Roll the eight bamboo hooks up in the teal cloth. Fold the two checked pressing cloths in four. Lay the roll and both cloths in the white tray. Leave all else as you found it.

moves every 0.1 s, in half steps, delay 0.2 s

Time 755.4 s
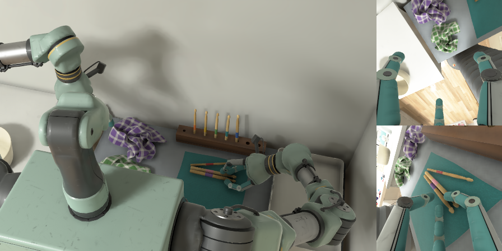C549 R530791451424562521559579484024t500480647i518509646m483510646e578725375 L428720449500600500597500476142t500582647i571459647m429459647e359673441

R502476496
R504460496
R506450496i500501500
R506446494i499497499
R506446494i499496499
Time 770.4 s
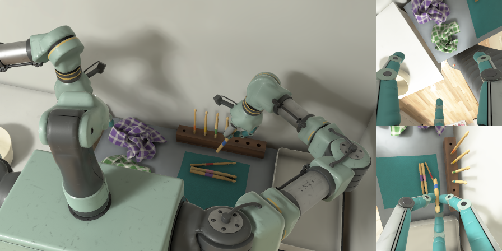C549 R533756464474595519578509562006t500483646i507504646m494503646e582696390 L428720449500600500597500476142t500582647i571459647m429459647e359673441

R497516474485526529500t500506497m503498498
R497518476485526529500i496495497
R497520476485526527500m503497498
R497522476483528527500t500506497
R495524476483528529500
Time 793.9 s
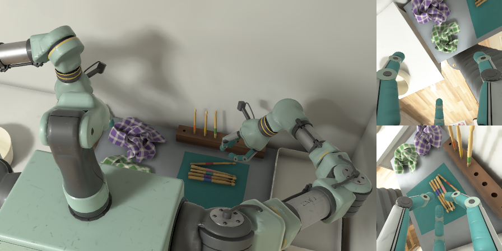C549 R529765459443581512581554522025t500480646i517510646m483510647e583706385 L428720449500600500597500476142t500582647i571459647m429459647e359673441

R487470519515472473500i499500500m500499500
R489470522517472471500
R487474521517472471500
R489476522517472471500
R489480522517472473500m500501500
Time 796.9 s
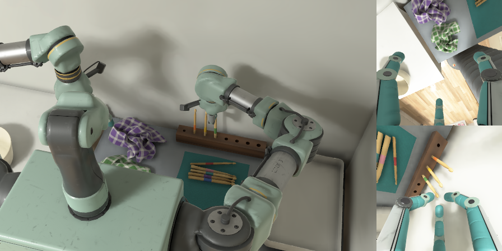C549 R520757489511589544521455587024t500480646i517510646m483510647e561698410 L428720449500600500597500476142t500582647i571459647m429459647e359673441

R500524496
R502522498
R504522498
R504520498
R504518498
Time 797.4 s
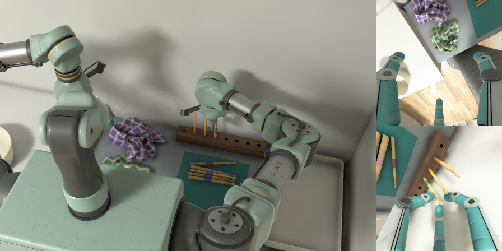C549 R520762489511589544521455587024t500480646i517510646m483510647e560701410 L428720449500600500597500476142t500582647i571459647m429459647e359673441

R502512498
R502506498
hold
hold
Rt500504500i497498500m503498500
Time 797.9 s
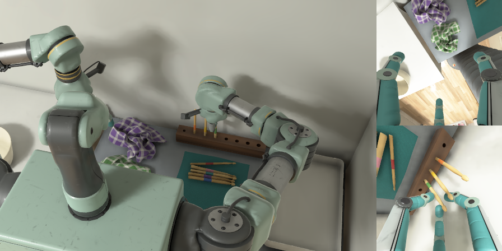C549 R521765489511589544521455587024t500480646i517510646m483510647e559703409 L428720449500600500597500476142t500582647i571459647m429459647e359673441

Ri496497500m504497500
Rt500505500m504497500
Rt500505500i496497500m504497500
Rt500505500i496498500m504498500
Rt500505500i496498500m505498500
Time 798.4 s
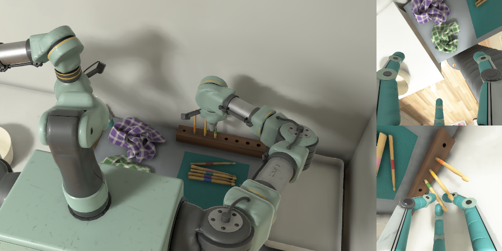C549 R521765489511589544521455587012t500486646i512507647m488507647e559703409 L428720449500600500597500476142t500582647i571459647m429459647e359673441

Rt500505500i496497500m505498500
Rt500501499i499499499m502499499
Rt500504497i494497496m506496496
Rt500506496i491495494m509494494
Rm508495495
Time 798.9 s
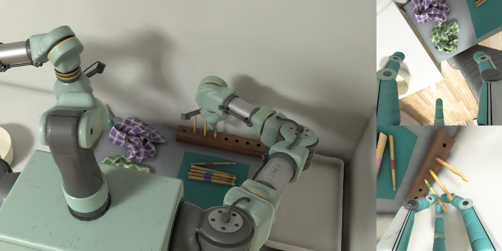C549 R521765489511589544521455587007t500489646i510506646m490506647e559703409 L428720449500600500597500476142t500582647i571459647m429459647e359673441

Ri492496496
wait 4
R502498496
hold
hold
R502484498
R502470498
R502456498
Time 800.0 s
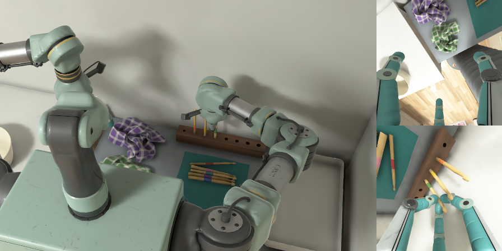C549 R521765489511589544521455587006t500489646i510505646m490505646e560703409 L428720449500600500597500476142t500582647i571459647m429459647e359673441

R500454496
R500456496
R500460496
R502466498
R502472498
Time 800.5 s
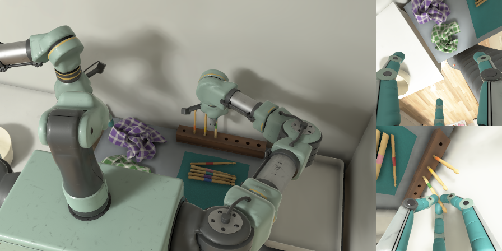C549 R521758489511589544521455587006t500489646i510505646m490505646e561698410 L428720449500600500597500476142t500582647i571459647m429459647e359673441

R500478498
R500482496500502502500
R500488494496508508500
R500492490491516516500
R501496484489524524500
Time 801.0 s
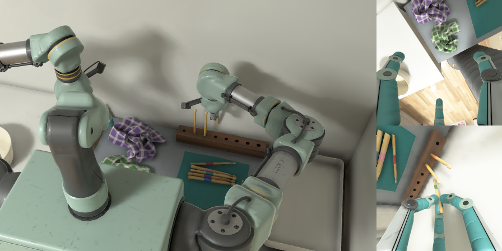C549 R521753489510589544522455587005t500490646i509505646m491505646e562696410 L428720449500600500597500476142t500582647i571459647m429459647e359673441

R501498476487526525500
R501498468487526525500
R500498462487526525500
R498498456487526525500
R498498452485526527500
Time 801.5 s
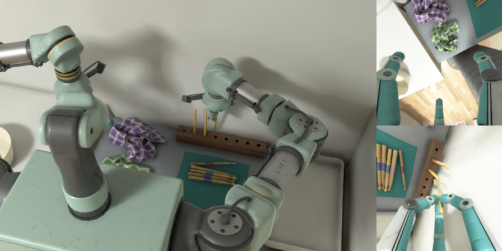C549 R521753485503593535541467585005t500490646i509505646m491505646e564695408 L428720449500600500597500476142t500582647i571459647m429459647e359673441

R498498450485526527500
R500498450485526527500
R500500452487526525500
R502500454487526525500
R502500458487526525500
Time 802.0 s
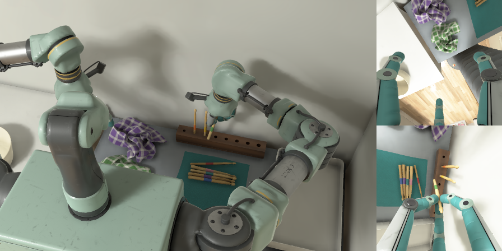C549 R520753475489596526563487576005t500490646i509505646m491505646e570696404 L428720449500600500597500476142t500582647i571459647m429459647e359673441

R504500462487528525500
R504500466485528527500
R505502470483528527500i492498496
R505504472483526529500
R507508474483526527500
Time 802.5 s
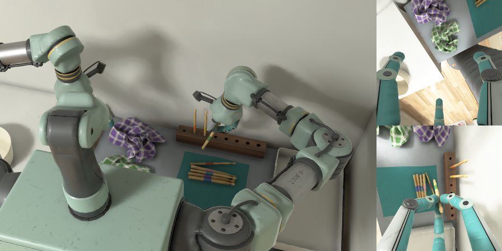C549 R520754467476595519577507563005t500490646i509505646m491505646e576697398 L428720449500600500597500476142t500582647i571459647m429459647e359673441

R507510474485526529500
R509512474485526527500
R509516474485528529500
R509518474483528529500
R509520474483528529500
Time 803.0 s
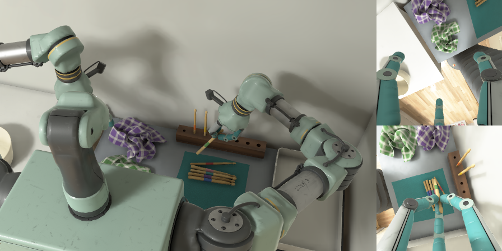C549 R521756463462591515584527548005t500490646i509505646m491505646e580700392 L428720449500600500597500476142t500582647i571459647m429459647e359673441

R509522474483526527500
R509526476483526527500
R511526476485526527500
R511528478485528529500
R513530479485528529500
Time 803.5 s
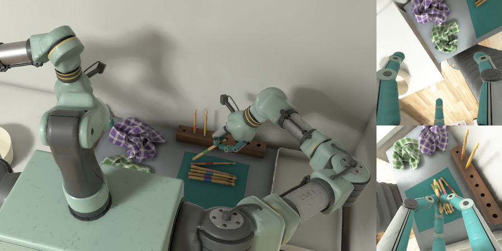C549 R523761458447584513583549526005t500490646i509505646m491505646e583705385 L428720449500600500597500476142t500582647i571459647m429459647e359673441

R513532479483528529500
R513534479483526527500
R513534481483526527500
R513536483485526527500
R515536483485528529500
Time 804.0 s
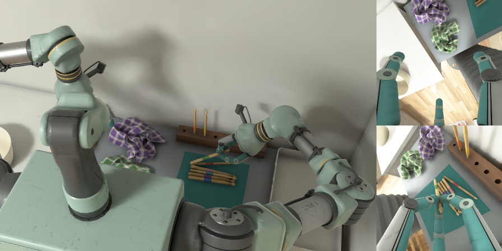C549 R525768454432572515573568502005t500490646i509505646m491505646e585712378 L428720449500600500597500476142t500582647i571459647m429459647e359673441

R513536485485526527500
R511524488489520520500
Rt500504498i493496496m508497495
hold
hold
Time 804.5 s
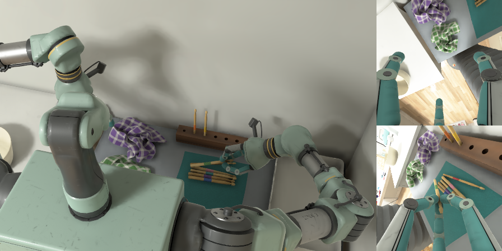C549 R528774452424562521560579484005t500490646i509505646m491505646e584718372 L428720449500600500597500476142t500582647i571459647m429459647e359673441

hold
hold
hold
R496498498
hold
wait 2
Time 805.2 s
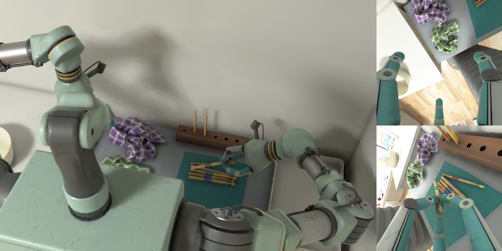C549 R528775452424562521559579484005t500490646i509505646m491505645e584718372 L428720449500600500597500476142t500582647i571459647m429459647e359673441

hold
R496498494t500503499i494498497m506497498
R494500492t500502499m504498498
R495504488i495499498m504498498
R494506490t500502499i496499498m504498498
R496508490t500501500i497499499m503499499
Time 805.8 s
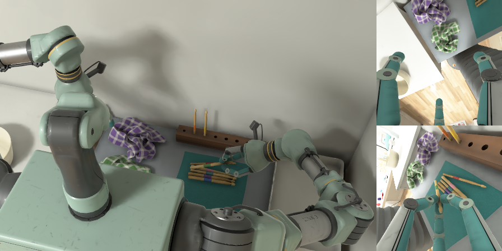C549 R527775451424562521559579484006t500489646i509505646m490505646e584718372 L428720449500600500597500476142t500582647i571459647m429459647e359673441

R496510492
R496512494i497499499
R498514496
R502516496m503499499
R506520494
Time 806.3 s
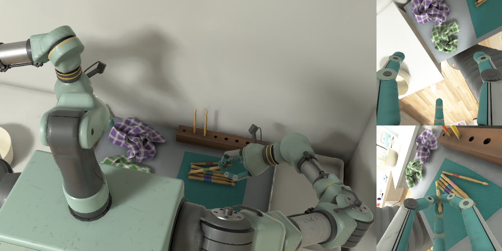C549 R526778449424562521559579484007t500489647i510506646m490505646e584719371 L428720449500600500597500476142t500582647i571459647m429459647e359673441

R508520494
R508520494
R508518496i497499499
R506518496
R506518496
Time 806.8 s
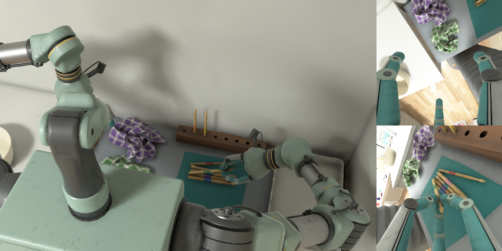C549 R528782449424561521559579484007t500489646i510506646m490506647e583721371 L428720449500600500597500476142t500582647i571459647m429459647e359673441

R504518496
R504516496
R504516496
R504516496
R504518496
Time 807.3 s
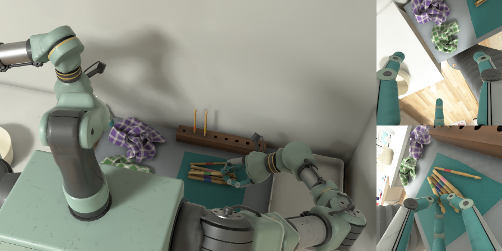C549 R529787449424561521559579484007t500489646i510506647m490506647e581723371 L428720449500600500597500476142t500582647i571459647m429459647e359673441

R502518498
R502516498i498499499m502499499
R502510498t500501500i499499500m501500500
R500504498t500499500i501500500m499500500
Rt500497500i502501500m498501500
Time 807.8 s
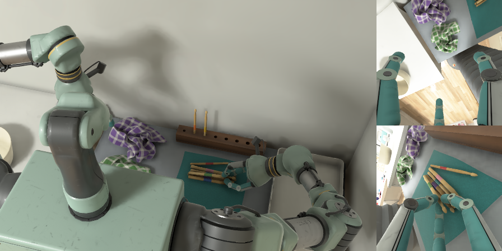C549 R530790448424561521559579484008t500489646i510507647m490506647e580725371 L428720449500600500597500476142t500582647i571459647m429459647e359673441

Rt500496500i503502499m497501499
Rt500495500i504502500m496502500
Rt500494500i506503500m494503500
Rt500495500
Rm497502500
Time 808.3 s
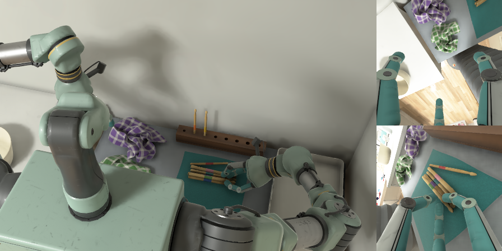C549 R530791448424562521559579484021t500482647i516509647m484509647e580726371 L428720449500600500597500476142t500582647i571459647m429459647e359673441

hold
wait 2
R502482496
R504464496
R506452496
R506446496
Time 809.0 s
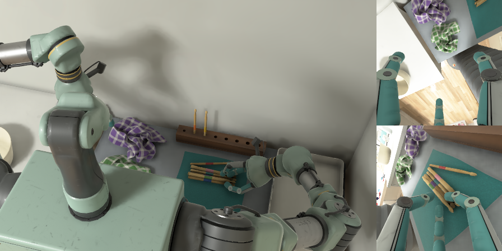C549 R530789448424562521559579484025t500480647i518510647m482510647e581725371 L428720449500600500597500476142t500582647i571459647m429459647e359673441

R506446494
R506448496
R504462496
hold
hold
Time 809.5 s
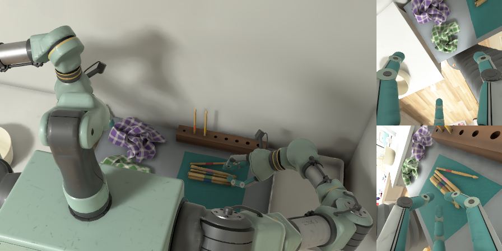C549 R532779448424562521560579484025t500480647i518510647m482510647e585719369 L428720449500600500597500476142t500582647i571459647m429459647e359673441

R500496498
hold
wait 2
R494484508504490490500
R489470516511482482500
R487458523515474475500
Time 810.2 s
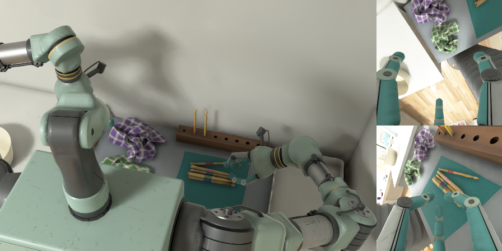C549 R532778448424562521560578485025t500480647i518510647m482510647e585719369 L428720449500600500597500476142t500582647i571459647m429459647e359673441

R487456523515472473500
R485456525517472471500
R485456525517472471500
R483458525517472471500
R485458525517472473500
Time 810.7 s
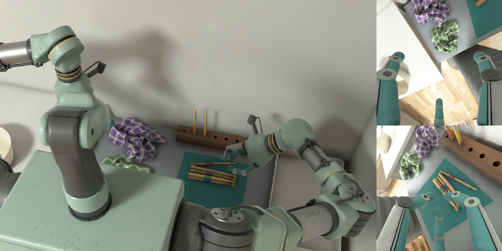C549 R530770453434574515575566506025t500480647i518510647m482510647e585712377 L428720449500600500597500476142t500582647i571459647m429459647e359673441

R485462525515472473500
R485464525515472473500
R483466527517472471500
R485466525517472471500i499499500m501500500
R483468525517472471500
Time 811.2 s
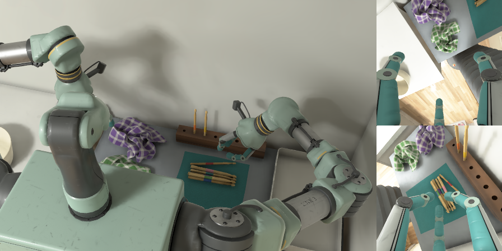C549 R527764458445583512582550526025t500480647i518510647m482510647e582706386 L428720449500600500597500476142t500582647i571459647m429459647e359673441

R485470525517474473500
R483476525517472473500
R485478525517472471500
R483480525517472471500
R485482525517472471500
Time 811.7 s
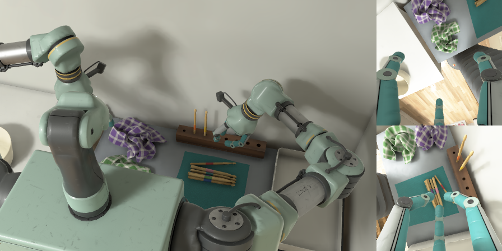C549 R524758464461591513583529548024t500480647i517510647m483510647e578701393 L428720449500600500597500476142t500582647i571459647m429459647e359673441

R483484527515474473500
R483486529515474473500
R481488531515474475500
R480488533515474475500
R480490533515474475500
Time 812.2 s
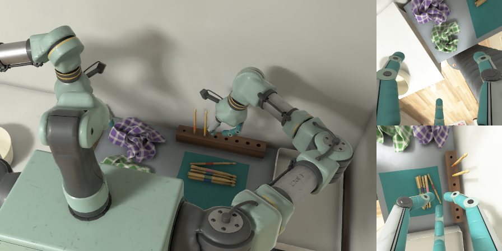C549 R522756470477596518576506565024t500480647i517510647m483510647e573698401 L428720449500600500597500476142t500582647i571459647m429459647e359673441

R478490535517474473500
R480492535517474473500
R478490535517476475500
R480490535515476475500
R480492533515474475500
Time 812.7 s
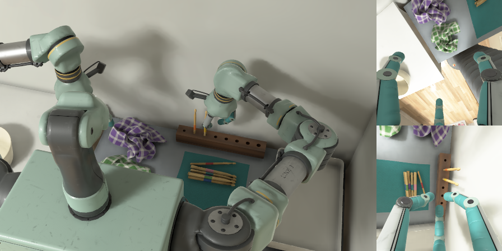C549 R518754478490596526561485578024t500480647i517510647m483510647e565696407 L428720449500600500597500476142t500582647i571459647m429459647e359673441

R483492531515474475500
R483494527515474475500
R487494523517474475500
R487496517517474473500
R491496512517474473500
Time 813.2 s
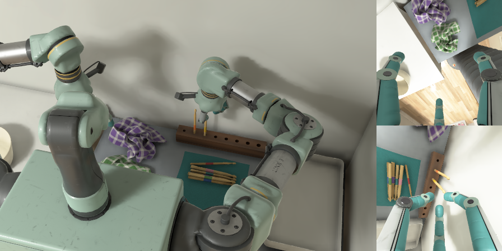C549 R514753486503593536540466585024t500480647i517510647m483510647e559696412 L428720449500600500597500476142t500582647i571459647m429459647e359673441

R494496508515476475500
R496500504511484482500
R500504500
R502512498
R502518498
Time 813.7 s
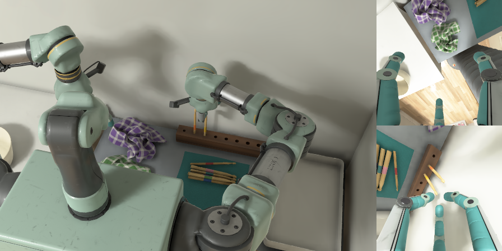C549 R513753489511588546521453586024t500480647i517510647m483510647e557697413 L428720449500600500597500476142t500582647i571459647m429459647e359673441

R502522498
R500524498
R500524498
R500524496
R502524498
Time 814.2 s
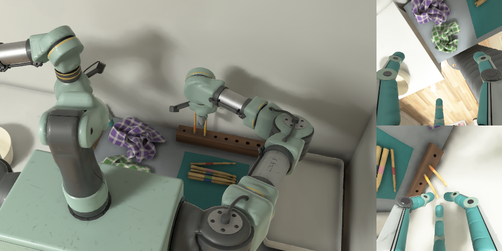C549 R513757489511588546521453586024t500480647i517510647m483510647e556700412 L428720449500600500597500476142t500582647i571459647m429459647e359673441

R502522498
R502522500
R502522500
R502518500
R502512500
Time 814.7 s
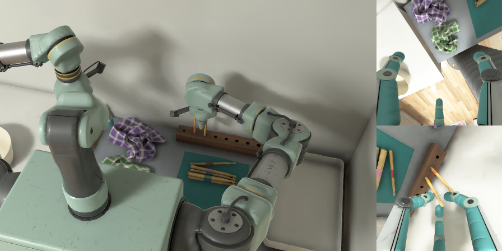C549 R513763489511588546521453586024t500480647i517510647m483510647e555703412 L428720449500600500597500476142t500582647i571459647m429459647e359673441

R502506498
hold
hold
Rt500504500i496498500m504497500
Rt500505500i495497500m505497500
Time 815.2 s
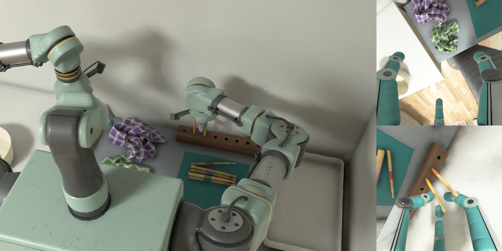C549 R513765490511588546521453586024t500480647i517510647m483510647e555704412 L428720449500600500597500476142t500582647i571459647m429459647e359673441

Rt500505500i495497500m505497500
Rt500505500i494497499m505497499
Rt500505500i494497499m505497499
Rt500505500i495497500m505497500
Rt500501499i499499499m501499499
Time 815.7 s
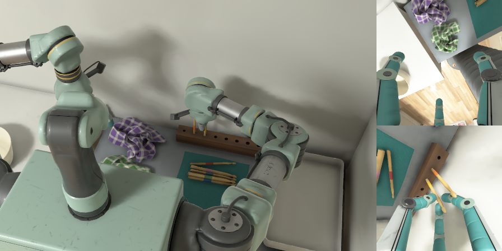C549 R513765490511588546521453586010t500487647i510506647m489507647e555704412 L428720449500600500597500476142t500582647i571459647m429459647e359673441

Rt500503497i494497496m505497496
Rt500506496i491495494m509495494
Rm508496495
Rt500505498
hold
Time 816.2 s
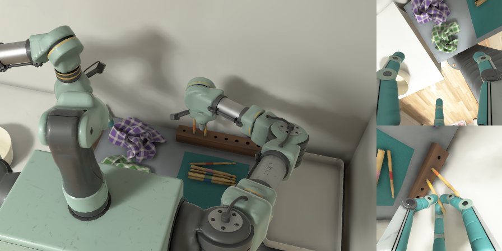C549 R513765490511588546521453586006t500489646i509505646m490505646e555704412 L428720449500600500597500476142t500582647i571459647m429459647e359673441

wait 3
R502496498
hold
hold
R502482496e502486504
R502470496
R502458496
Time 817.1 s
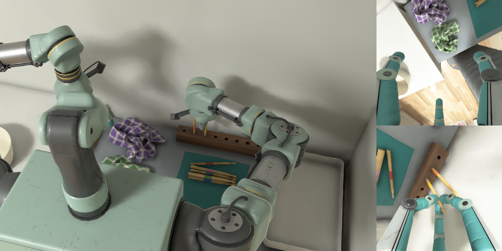C549 R513764490511588546521453586006t500489646i509505646m490505646e555704412 L428720449500600500597500476142t500582647i571459647m429459647e359673441

R502456498
R502456498
R500460498
R502466496
R500472496
